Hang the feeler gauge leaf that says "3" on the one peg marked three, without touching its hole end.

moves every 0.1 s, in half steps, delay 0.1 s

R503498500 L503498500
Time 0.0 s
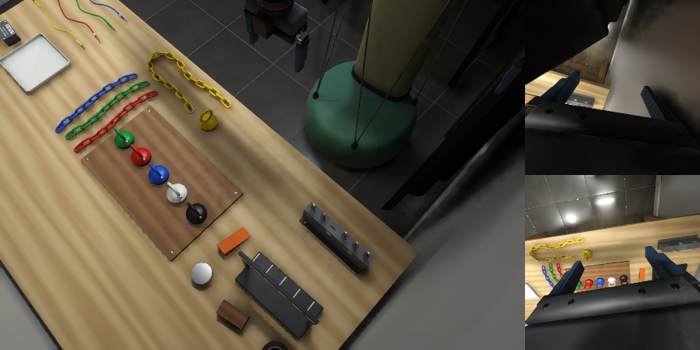C567 R502653385500600500576500435110e428620483 L618648346500600500576500435110e553500401

L503498500
hold
R503496503
hold
hold
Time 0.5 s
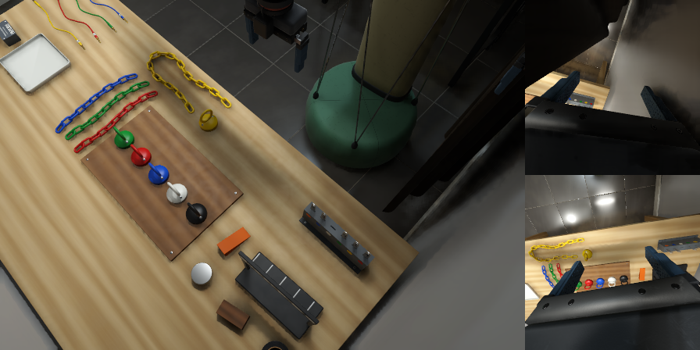C567 R502653385500600500576500435110e428620483 L618648345500600500576500435110e553500401

hold
hold
hold
hold
hold
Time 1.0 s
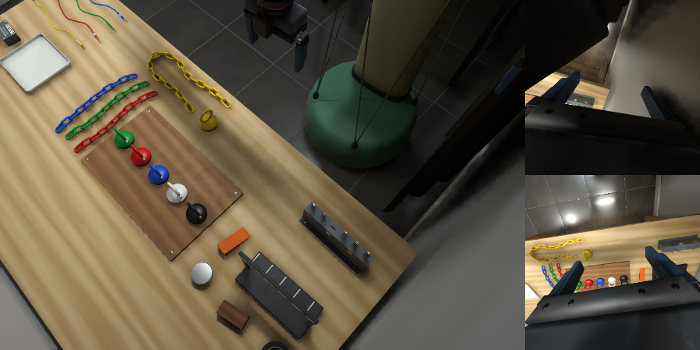C567 R502653385500600500576500435110e428620483 L618648345500600500576500435110e553500401

hold
hold
hold
hold
hold
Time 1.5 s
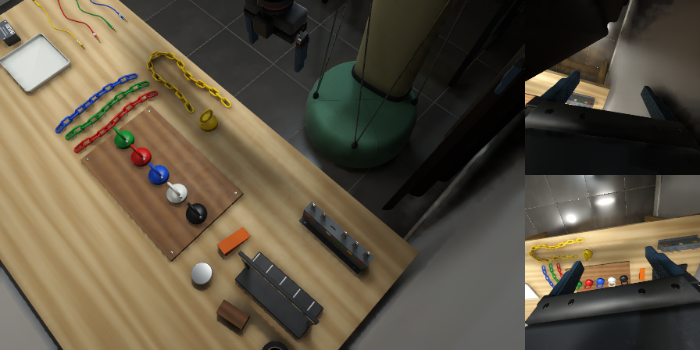C567 R502653385500600500576500435110e428620483 L618648345500600500576500435110e553500401

hold
hold
hold
hold
hold
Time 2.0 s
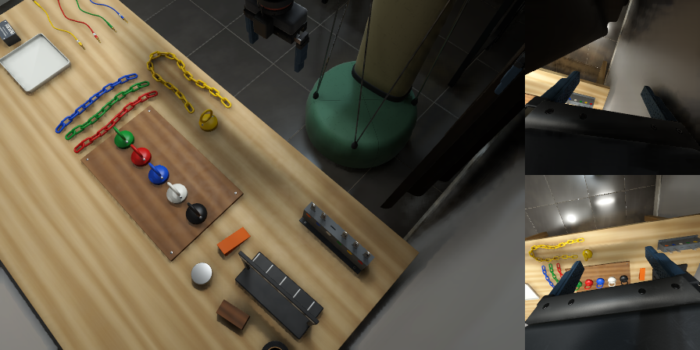C567 R502653385500600500576500435110e428620483 L618648345500600500576500435110e553500401

hold
hold
hold
hold
hold
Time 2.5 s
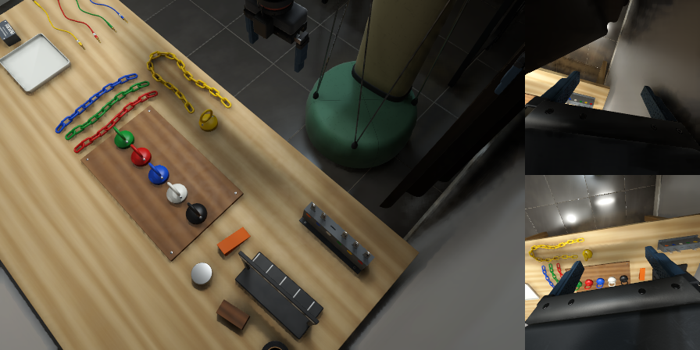C567 R502653385500600500576500435110e428620483 L618648345500600500576500435110e553500401

hold
hold
hold
hold
hold
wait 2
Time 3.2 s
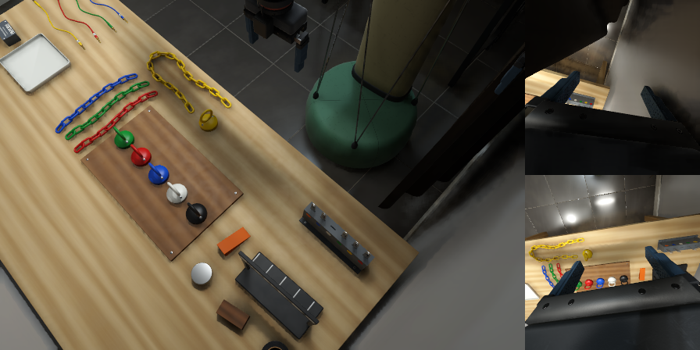C567 R502653385500600500576500435110e428620483 L618648345500600500576500435110e553500401

hold
hold
hold
hold
hold
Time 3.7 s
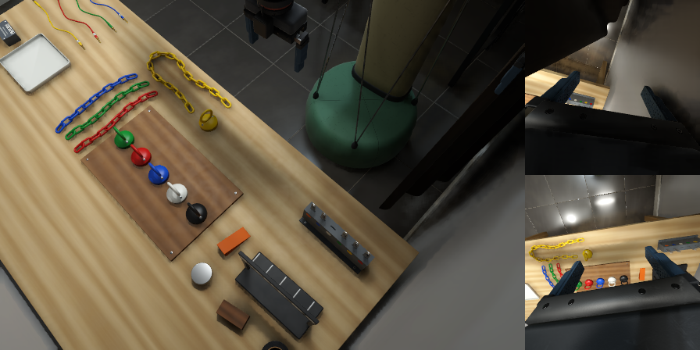C567 R502653385500600500576500435110e428620483 L618648345500600500576500435110e553500401

hold
hold
hold
hold
hold
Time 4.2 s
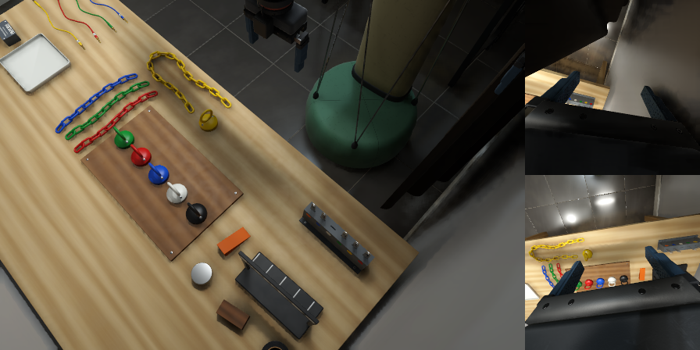C567 R502653385500600500576500435110e428620483 L618648345500600500576500435110e553500401

hold
hold
hold
hold
hold
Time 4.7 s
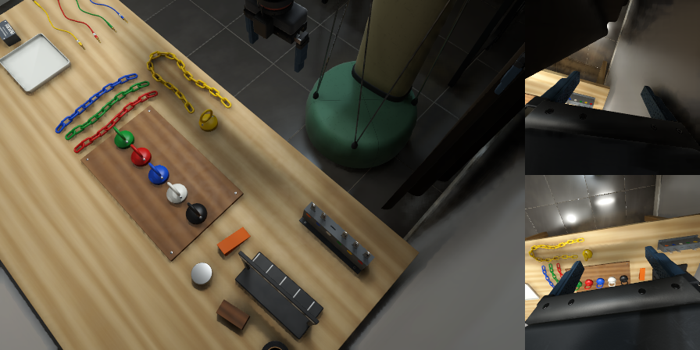C567 R502653385500600500576500435110e428620483 L618648345500600500576500435110e553500401

hold
hold
hold
hold
hold
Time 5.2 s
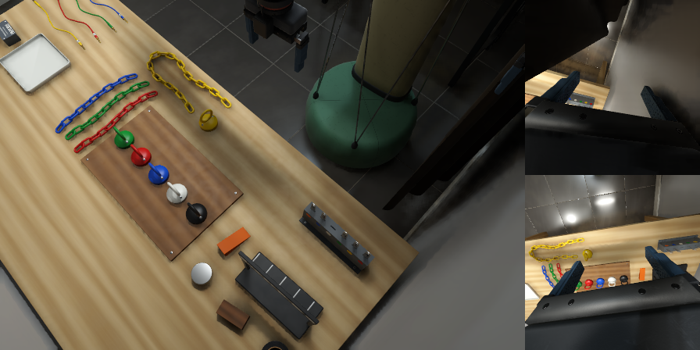C567 R502653385500600500576500435110e428620483 L618648345500600500576500435110e553500401

hold
hold
hold
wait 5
R509504492499500501489e503494489 L500498500
R514512480496500504479e505490482 L497496497
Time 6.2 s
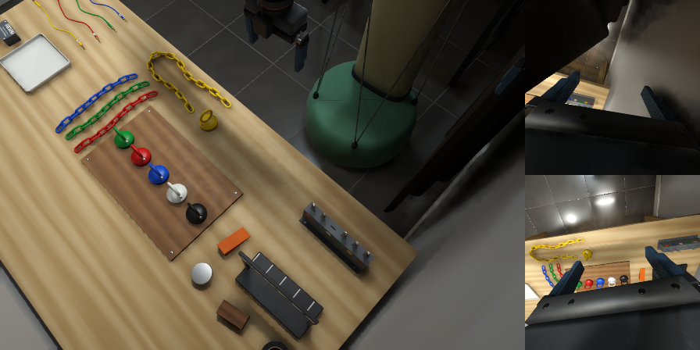C567 R503653385500600500576500435110e428620482 L618648345500600500576500435110e553500401

R523522466491502508500e513498468 L494494494e496504501
R530532454489502511469 L492492491e506496500
R541544438486502514500 L489490489e507492502
R548550429484502515489 L489490489e504494501
R552554424481504515500 L486490488e503496500
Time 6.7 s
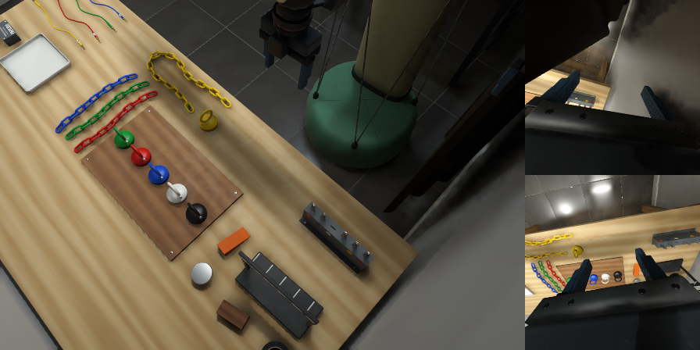C567 R510662372491599491575501434069e435622469 L614646343501600500576500435110e556497403

R552556422480504517489 L486490488e504496499
R549556422480502517500 L486488488e504496499
R549556422480502517489 L487488490e504498499
R549554424481502518500 L486488491e503500497
R551554423480502519490 L485488490e503500497
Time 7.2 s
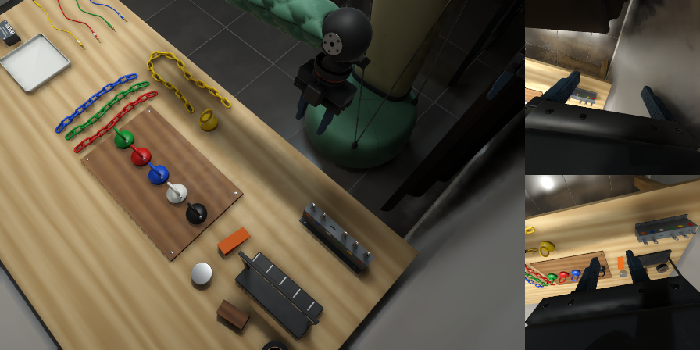C567 R523678351476594475573501432045e449628451 L610644340501600500576500435110e559492405

R549552424480502517500 L485488490e501500496
R548554426480504517489 L485488490e501502496
R539556428480504517500 L483488491e500502494
R532558435481502515500 L483488491e500504494
R518554449484500512500 L483488491e500502494
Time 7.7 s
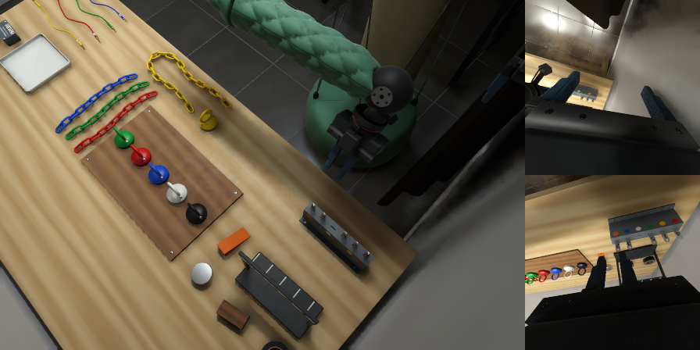C567 R535693330460583462571501429024e467634435 L606642336500600500576500435110e563489406

R508548462487500510500 L485488493e499504493
R498538475490502507500e524500479 L483486491e492510494
R493528484493500504500e515478478 L483488491e486514494
R493518490e509484486 L485490493e490512493
R497510497500500500500 L487490493e497508489
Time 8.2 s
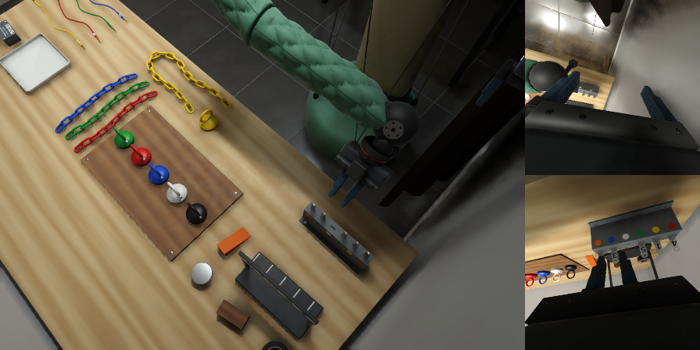C567 R535705321454576455570500429024e472633430 L601639333500600500576500435110e563488407

R499502501 L492490494
R499498501 L493492498
L496494501
hold
hold
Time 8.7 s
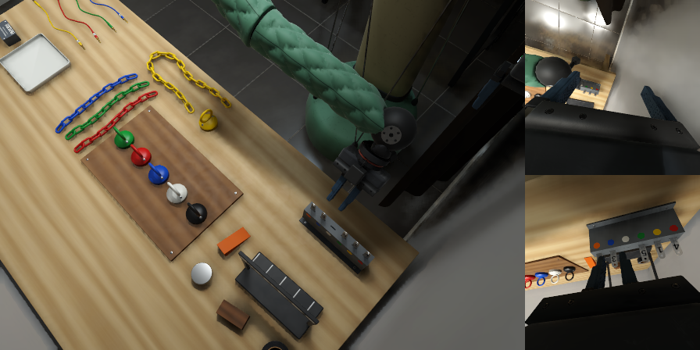C567 R535706320454577455570500429024e473633430 L600638331500600500576500435110e564487408

hold
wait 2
R500494506 L500496506
L501494507
L500494506
hold
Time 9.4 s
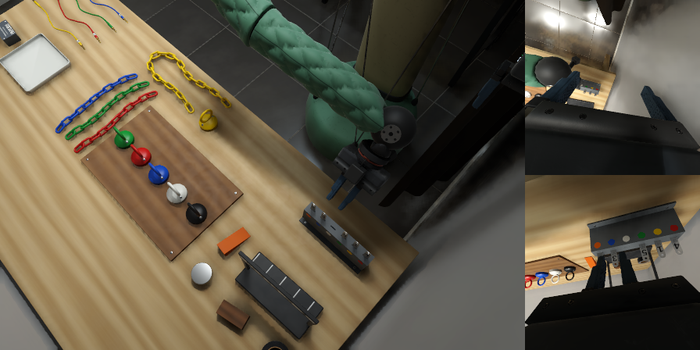C567 R535706321454577455570500429024e472633430 L600638332500600500576500435110e564487408

hold
hold
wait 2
R496502499
R489506491
R483514486
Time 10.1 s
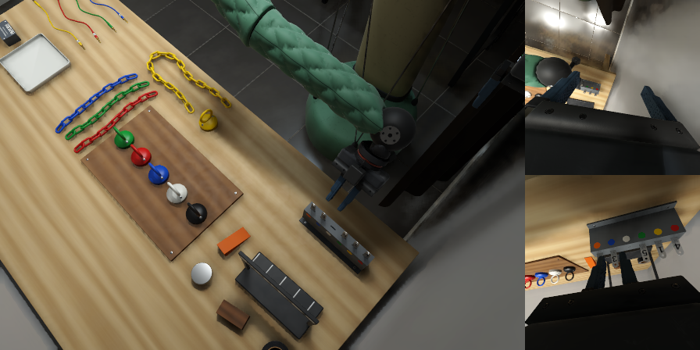C567 R534707320454577455570500429024e472634430 L600638332500600500576500435110e564487408

R479518481
R479520481497500500500
R485516487
R489510494
R493504498
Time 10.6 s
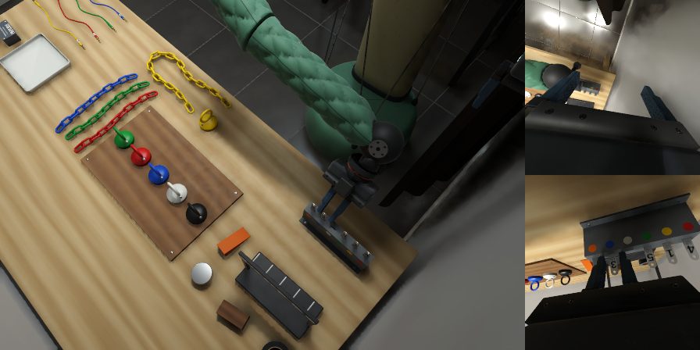C567 R530712315454576454570500429024e473635430 L600638332500600500576500435110e564487408

R497502500
R499500501
hold
R500496503500500500476
R500496503
hold
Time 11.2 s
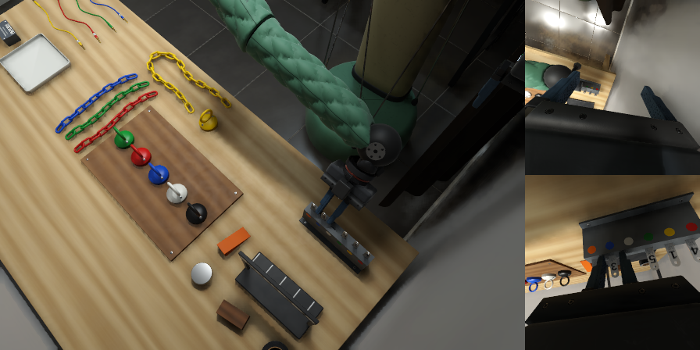C567 R529713315454576454570500429024e474635430 L600638332500600500576500435110e564487408

hold
hold
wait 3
R500492503
R500484503
R500474503
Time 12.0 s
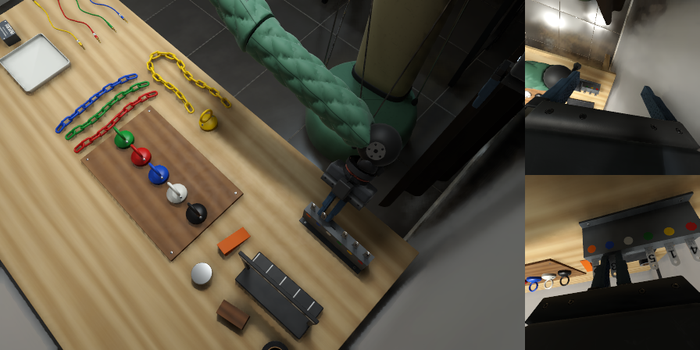C567 R529712315454576454570500429012e473635430 L600638332500600500576500435110e564487408

R500464503
R500452503
R500440503
R499432499e492476497
R496428493e494474494
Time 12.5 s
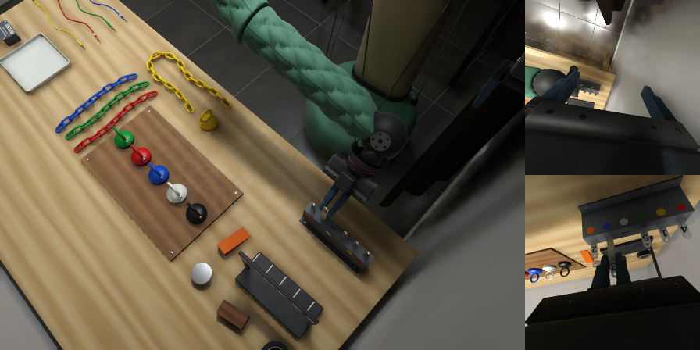C567 R529699314454576454571500429012e470628429 L600638332500600500576500435110e564487408

R481452469500498500500e503482492
R467480443500496500500
R459500429500496500500 L500498503
R457508424500496500500
R456512426500496500500
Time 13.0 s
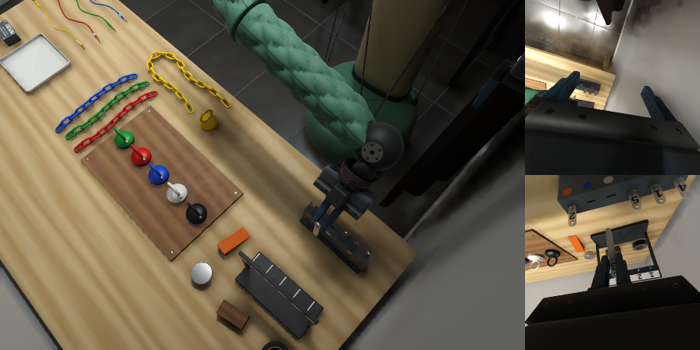C567 R520695299456577454572500431012e474624425 L600638332500600500576500435110e564487408

R460510430500496500500
R460508439497496500500
R467508451497496500500
R471508464
R481506477e528518489
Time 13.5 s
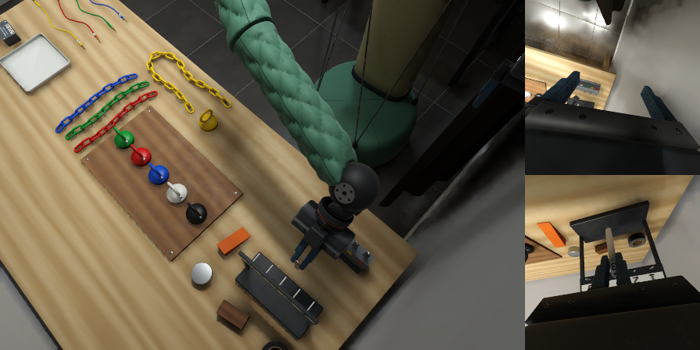C567 R511698283457577453574500433012e481624420 L600638332500600500576500435110e564487409

R486504486
R490502493
R496498499
R497498503
hold
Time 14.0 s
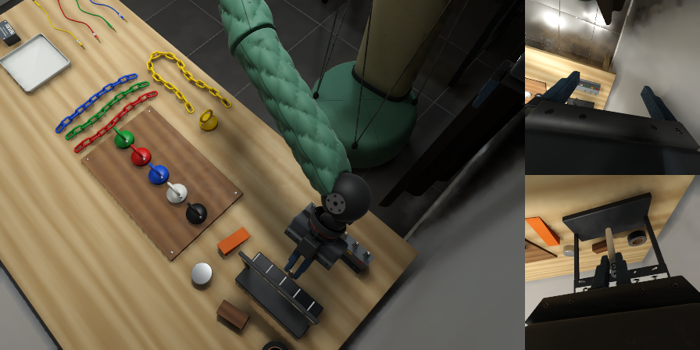C567 R508700281457577452574500433012e483625420 L600638332500600500576500435110e564487409

R500496503
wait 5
R499496501
R496496499
R493496496
R492496494
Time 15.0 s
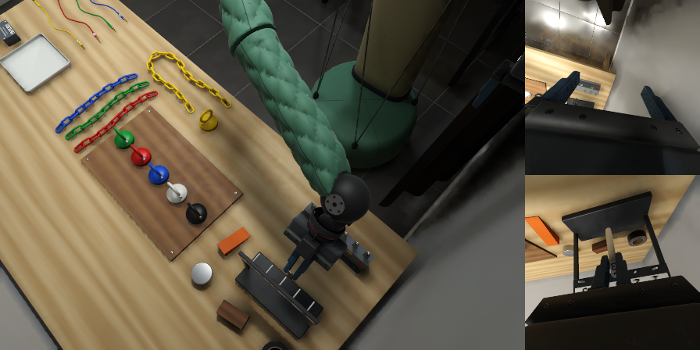C567 R508700280457577452574500433012e484625419 L600638332500600500576500435110e564487409

R490496493
R489496491
R489496491500498500500
R489498491
R492498494
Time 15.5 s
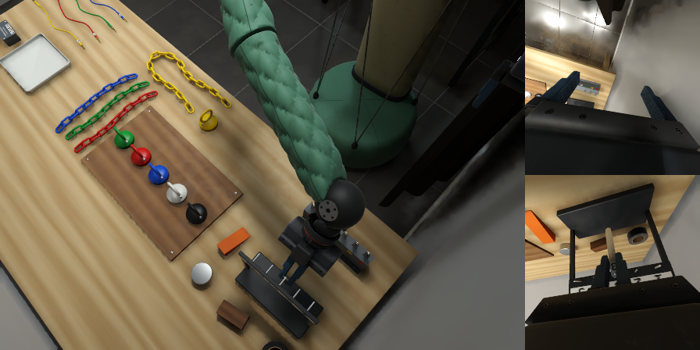C567 R505700277457577452575500434012e485625418 L600638332500600500576500435110e564487409

R496498496
R496496499
hold
hold
hold
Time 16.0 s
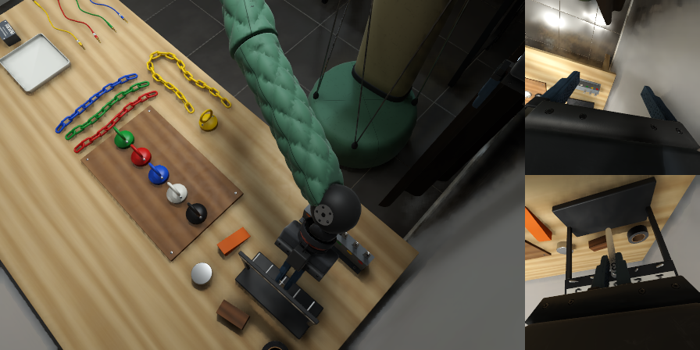C567 R504700275457577452575500434012e486625418 L600638332500600500576500435110e564487409

R499496504500500500528
hold
R500496503
hold
hold
hold
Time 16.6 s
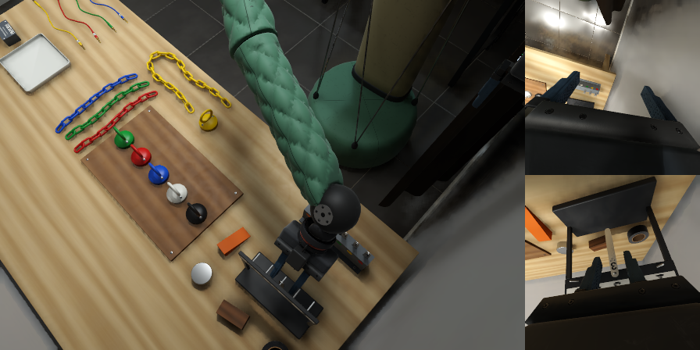C567 R504700275457577452575500434039e486625418 L600638332500600500576500435110e564487409

R504496507
R510494513
R518488524
R531478537
R537468544
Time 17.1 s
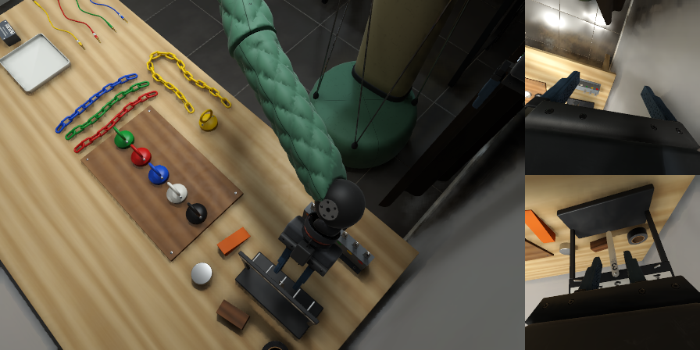C567 R508698280457577452575500434040e482624419 L600638332500600500576500435110e564487409

R539464543
R535464539e491500506
R529470530
R519478523
R511486514
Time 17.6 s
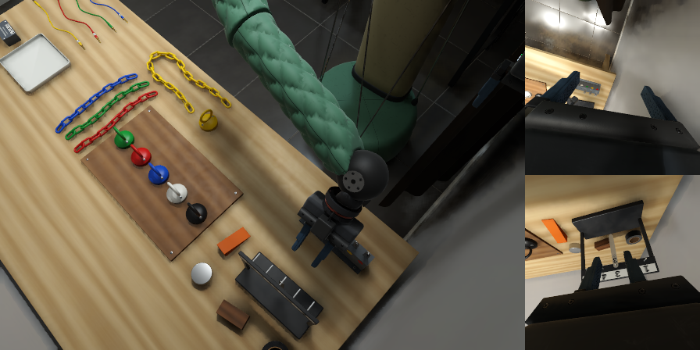C567 R516691288457577452575500434040e477621422 L600638332500600500576500435110e564487409

R506492509
hold
hold
hold
hold
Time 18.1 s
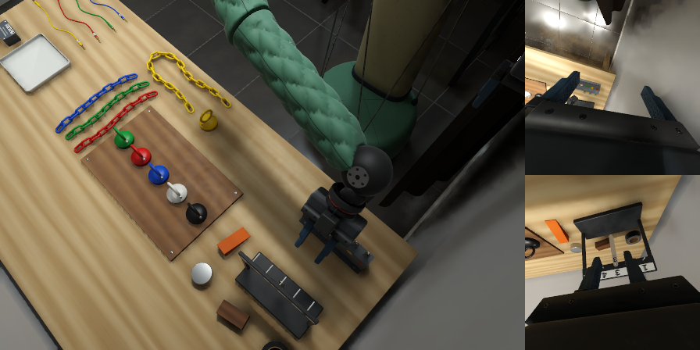C567 R517690289457577452575500434040e477621422 L600638332500600500576500435110e564487409

hold
hold
hold
hold
hold
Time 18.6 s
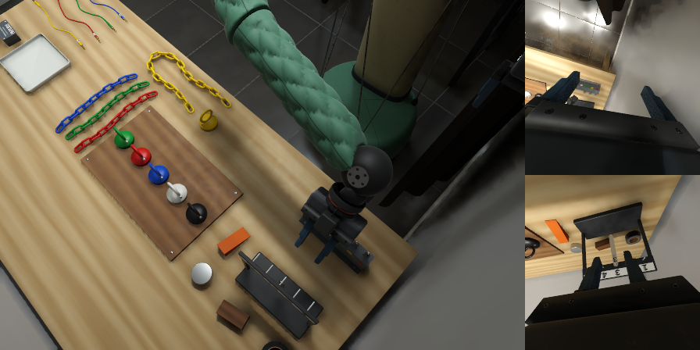C567 R517690289457577452575500434040e477621422 L600638332500600500576500435110e564487409

done
